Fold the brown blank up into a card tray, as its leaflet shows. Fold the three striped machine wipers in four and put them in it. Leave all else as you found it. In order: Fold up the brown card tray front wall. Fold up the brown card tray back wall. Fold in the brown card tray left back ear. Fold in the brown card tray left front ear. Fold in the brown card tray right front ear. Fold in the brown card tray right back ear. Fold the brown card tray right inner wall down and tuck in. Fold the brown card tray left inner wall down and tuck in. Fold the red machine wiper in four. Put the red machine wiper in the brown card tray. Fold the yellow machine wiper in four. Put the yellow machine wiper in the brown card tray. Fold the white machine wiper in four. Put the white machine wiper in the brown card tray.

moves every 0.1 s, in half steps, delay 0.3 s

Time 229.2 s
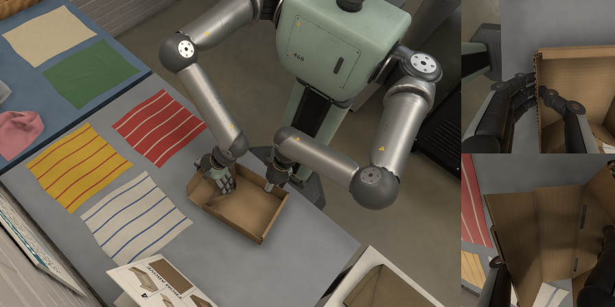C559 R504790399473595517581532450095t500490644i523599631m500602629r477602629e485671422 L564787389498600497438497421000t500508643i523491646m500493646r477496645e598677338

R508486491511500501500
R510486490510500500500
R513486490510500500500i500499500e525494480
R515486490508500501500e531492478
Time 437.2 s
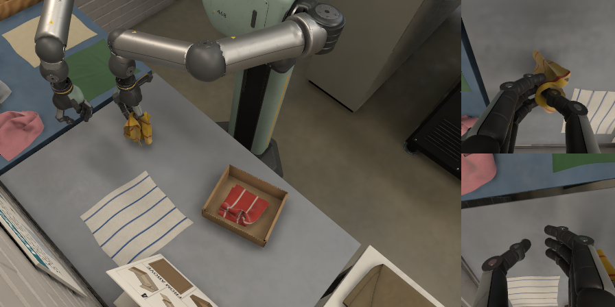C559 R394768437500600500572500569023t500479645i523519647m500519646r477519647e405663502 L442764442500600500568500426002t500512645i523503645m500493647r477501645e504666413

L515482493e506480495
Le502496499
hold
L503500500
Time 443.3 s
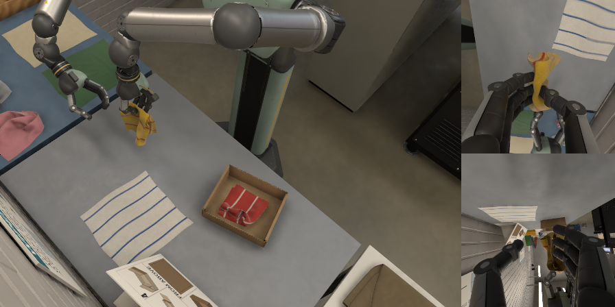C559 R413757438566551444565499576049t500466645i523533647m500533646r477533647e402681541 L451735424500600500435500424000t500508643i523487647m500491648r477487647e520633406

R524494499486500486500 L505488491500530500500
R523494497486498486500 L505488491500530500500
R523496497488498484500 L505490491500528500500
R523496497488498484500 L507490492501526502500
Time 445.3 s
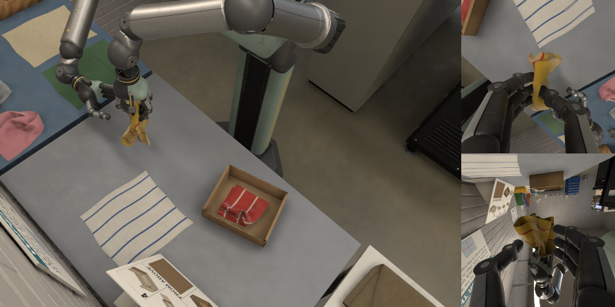C559 R428754436578500438562500578049t500466645i523533647m500533646r477533647e407702542 L452728417500600500401500489000t500508643i523487647m500491648r477487647e524624409

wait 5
Rt500499501i500502500m500501501r500502500
Rt500491503i500511501m500508502r500511501
Rt500477504i500533502m500522503r500533502
Rt500468502i500551494m500534501r500551494
Rt500466498i500550486m500533498r500550486
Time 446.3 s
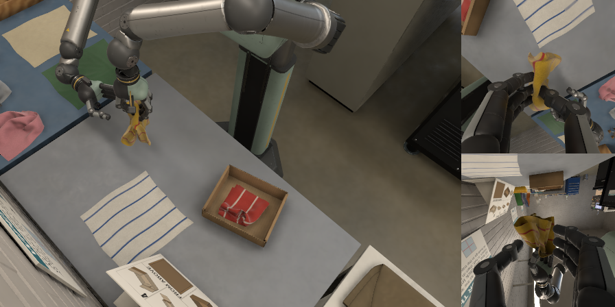C559 R428754436578500438562500578050t500466645i523533647m500533647r477533647e407702542 L453728417500600500401500489000t500508643i523487647m500491648r477487647e524624409

Rt500475496i500533485r500533485
Ri500516491r500516491
Ri500510493r500510493
Rt500498499i500507495r500507495
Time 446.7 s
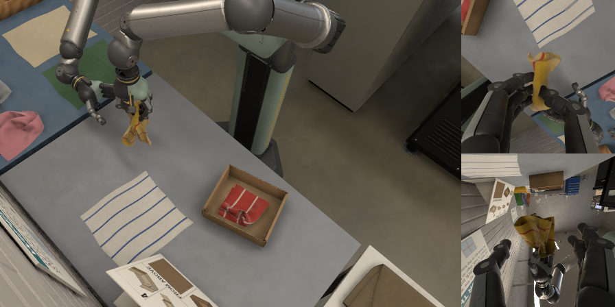C559 R428754436578500438562500578109t500438649i523580644m500564649r477580644e407702542 L453728417500600500401500489000t500508643i523487647m500491648r477487647e524624409

R503498500500502500500t500502499i500507495m500498499r500507495
R506498501500504500500t500506500m500495500
R507496502500508500500t500509500m500492500
R508496504500510500500t500510500m500490500
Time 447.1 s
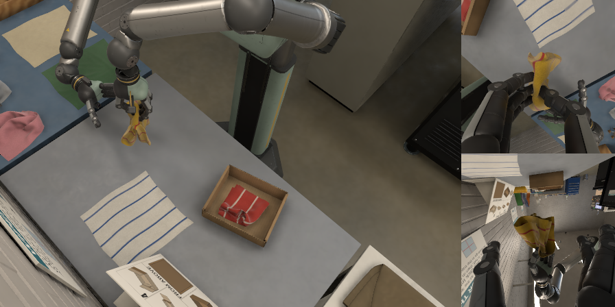C559 R428754436578500438562500578126t500424645i523598633m500573647r477598633e407702542 L453728417500600500401500489000t500508643i523487647m500491648r477487647e524624409

R508498504500510500500t500510500m500489500
R508498501500510500500t500508499m500489499
R510496500500510500500t500506499m500489499
R510498500500512500500t500506499m500489500
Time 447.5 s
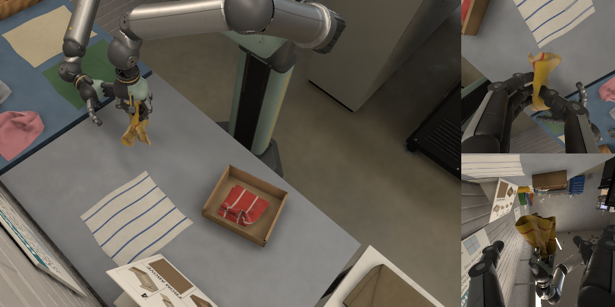C559 R429754436575500434566500575114t500433646i523601630m500565647r477602630e408702546 L453728417500600500401500489000t500508643i523487647m500491648r477487647e524624409

R510498500500514500500t500506499m500489500e503498513
R512498499500512500500t500507500m500489501 Le498498507
R512496496500512500500t500508500m500488500
R513498494500514500500t500509500m500488500
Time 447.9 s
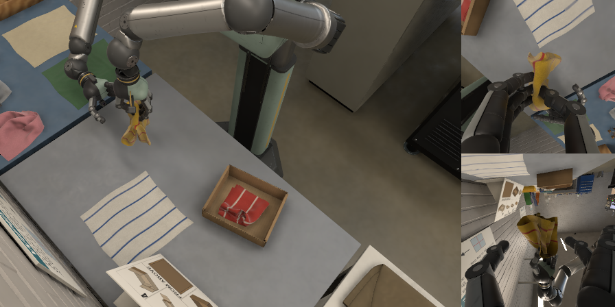C559 R430754436569500428572500569092t500442645i523601631m500551646r477601630e409702550 L453728417500600500401500489000t500508643i523487647m500491648r477487647e524624409

R515498496500514500500t500509500m500488500
R515498493500512500500t500509500m500488500
R515498493500512500500t500509500m500488500
R515498493500512500500t500509500m500488500
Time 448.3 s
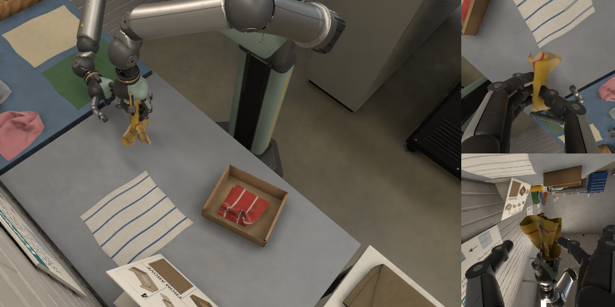C559 R432753435563500423577500563074t500448645i523601631m500540647r477601630e410701553 L453728417500600500401500489000t500508643i523487647m500491648r477487647e524623410

R515498493500512500500t500510500m500495500
R514496492500510500500t500511500m500495500
R515498490500508500500t500512500
R515498483t500512500
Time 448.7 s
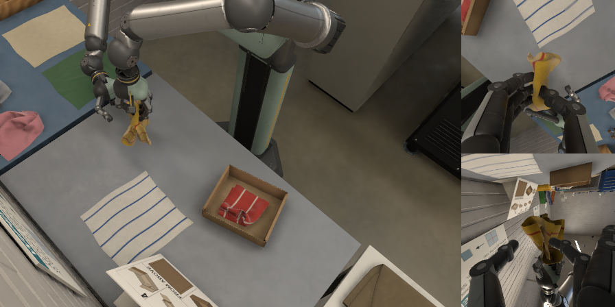C559 R435754434555500416584500555048t500459645i523601631m500524647r477601630e411702555 L453728417500600500401500489000t500508643i523487647m500491648r477487647e524623410

R517498479t500512500
R515498478t500503499i500501499m500494498r500501499
R512498480t500501500m500499500
R507498489t500502500
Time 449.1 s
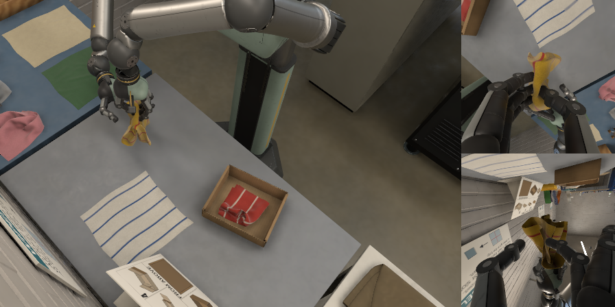C559 R437754431550500413587500550032t500471645i523601631m500520647r477601630e411703555 L453728417500600500401500489000t500508643i523487647m500491648r477487647e524623410

Rt500505499m500496499
R504498502t500501500i500502498m500502500r500502498
Rt500502500
Ri500503497m500503501
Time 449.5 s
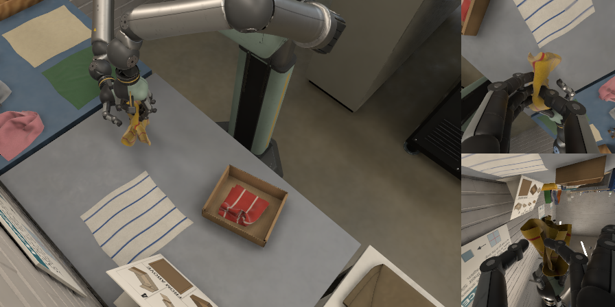C559 R439753427550500413587500550024t500475645i523600631m500517646r477601631e411705553 L453728417500600500401500489000t500508643i523487647m500491648r477487647e524623410

Rr500503497
Rt500501500
R504498499
R508498497
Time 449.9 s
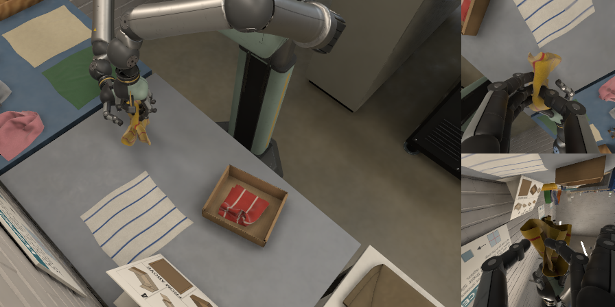C559 R439753427550500413587500550023t500479645i523600631m500519647r477601631e411705553 L453728417500600500401500489000t500508643i523487647m500491648r477487647e524623410

R509498493
R511498491
R511498491
R510498490
R507498489
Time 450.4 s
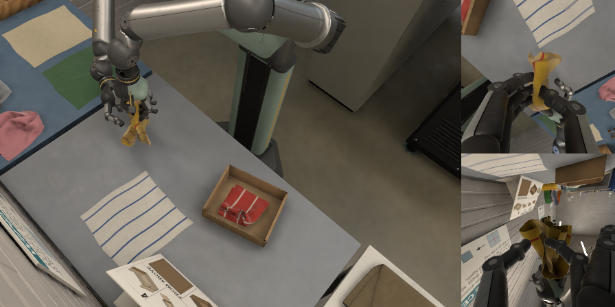C559 R440753426550500413587500550022t500479645i523600631m500519647r477601631e411705552 L453728417500600500401500489000t500508643i523487647m500491648r477487647e524623410

R506498488
R503498490
R499498493
R499498496
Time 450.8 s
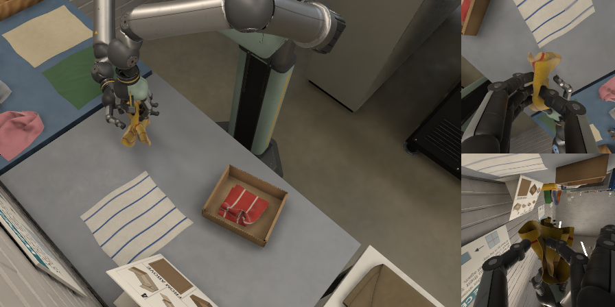C559 R442754424550500413587500550022t500479645i523600631m500519647r477601631e411706551 L453728417500600500401500489000t500508643i523487647m500491648r477487647e524623410

hold
hold
hold
hold
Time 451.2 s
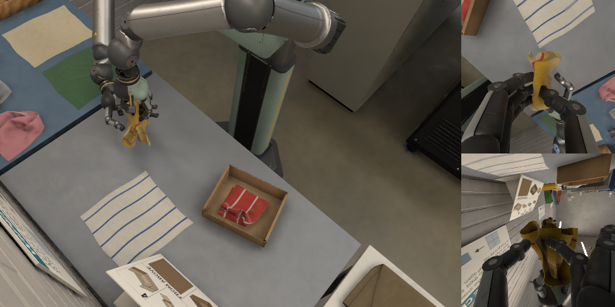C559 R441754422550500413587500550022t500479645i523600631m500519647r477601631e411707550 L453728417500600500401500489000t500508643i523487647m500491648r477487647e524623410

hold
R500498500
R497498500
R494498499
R493500501
R493500501
R494498499
hold
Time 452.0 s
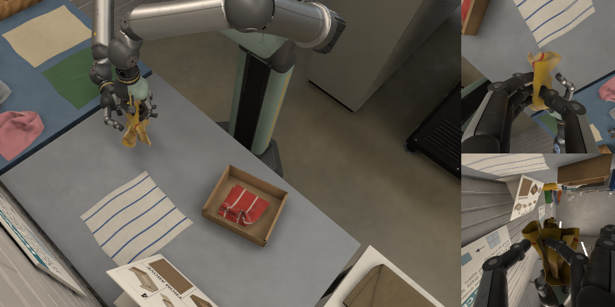C559 R440754422550500413587500550022t500479645i523600631m500519647r477601631e411707549 L453728417500600500401500489000t500508643i523487647m500491648r477487647e524623410

hold
hold
hold
hold
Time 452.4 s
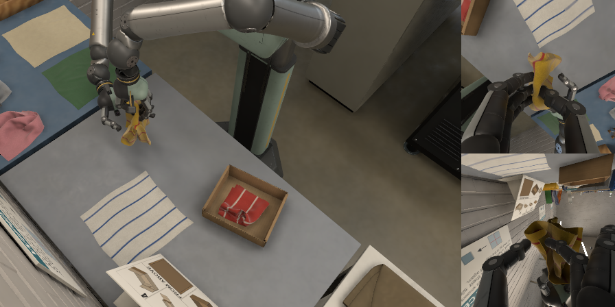C559 R438754422550500413587500550022t500479645i523600631m500519647r477601631e411707549 L453728417500600500401500489000t500508643i523487647m500491648r477487647e524623410

Rt500501500i500502498m500498500r500502498
Rt500505500m500495500
Rm500495500
Ri500503497m500495500
Rt500505500m500495500
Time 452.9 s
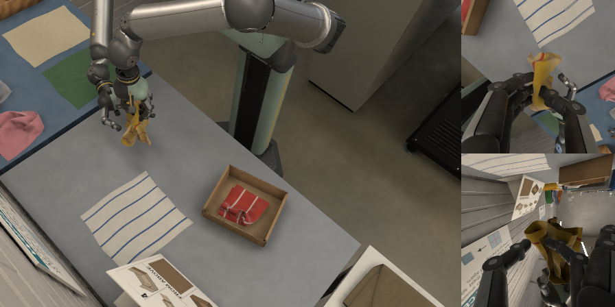C559 R438754422550500413587500550021t500479645i523600632m500518647r477600631e411707549 L453728417500600500401500489000t500508643i523487647m500491648r477487647e524623410

Rm500495500
Rt500504500m500495500
Rt500505500m500494500
Rm500494500
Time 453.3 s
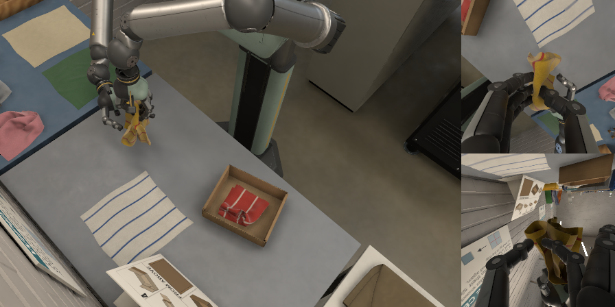C559 R438754422550500413587500550010t500485645i523599632m500512647r477600632e411707549 L453728417500600500401500489000t500508643i523487647m500491648r477487647e524623410

Rt500505500m500494500
Rt500505500m500494499
Rt500505500m500494499
Rt500506500
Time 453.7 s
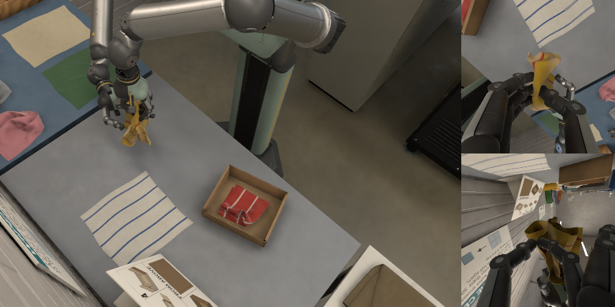C559 R438754422550500413587500550000t500489645i523599632m500506647r477600632e411707549 L453728417500600500401500489000t500508643i523487647m500491648r477487647e524623410

Rt500506500
Rt500507499
Rt500508496i500503498m500487494r500502498
Rt500514493i500499500m500477488r500499501
Rt500518490i500496503m500470483r500495504
